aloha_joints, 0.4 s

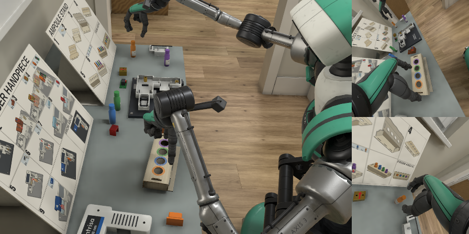R joints 97 35 -44 46 43 -64 16, 803 -412 125, 12 -2 -99, 96 -25 12, 46, tips 15 15 125, 23 76 126, 6 75 126, -10 40 66, -21 39 60. L joints 66 50 -25 119 83 -94 -11, 499 171 126, -3 8 -100, -47 88 8, 85, tips 15 3 125, 23 -95 127, 6 -98 125, -10 -40 66, -21 -39 59. Torso joints 91. Base. Camera 346 774 723, 17 -76 -63, -96 -27 6
[1.147, 0.880, -0.436, 2.075, 1.451, -1.638, -0.195, 0.88, 0.015, 0.003, 0.125, 0.023, -0.095, 0.127, 0.006, -0.098, 0.125, -0.010, -0.040, 0.066, -0.021, -0.039, 0.059, 1.688, 0.618, -0.770, 0.799, 0.757, -1.124, 0.271, 0.48, 0.015, 0.015, 0.125, 0.023, 0.076, 0.126, 0.006, 0.075, 0.126, -0.010, 0.040, 0.066, -0.021, 0.039, 0.060, 0.091, 0.000, 0.000, 0.000]

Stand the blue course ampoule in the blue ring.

[1.302, 0.706, -0.572, 1.918, 1.285, -1.634, -0.072, 0.81, 0.015, -0.006, 0.125, 0.023, -0.098, 0.126, 0.006, -0.090, 0.125, -0.010, -0.040, 0.065, -0.021, -0.039, 0.058, 1.701, 0.554, -0.774, 0.627, 0.724, -1.002, 0.239, 0.35, 0.015, 0.025, 0.124, 0.023, 0.070, 0.125, 0.006, 0.071, 0.125, -0.010, 0.041, 0.064, -0.021, 0.039, 0.058, 0.091, 0.000, 0.000, 0.000]
